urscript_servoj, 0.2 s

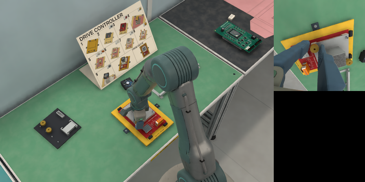R joints 9 27 129 -7 18 116, 460 -75 50, 10 -5 -99, 88 -47 11, 31. Torso joints 175. Base. Camera -120 407 1273, 46 -38 -80, -63 -78 1
servoj([0.1532, 0.4744, 2.2514, -0.1180, 0.3114, 2.0187])
rq_move(168)
set_torso([0.175])
set_base([0.000, 0.000, 0.0000])

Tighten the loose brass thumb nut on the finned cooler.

servoj([0.1668, 0.4745, 2.2524, 0.0415, 0.3010, 1.4119])
set_base([0.000, 0.000, -0.0001])
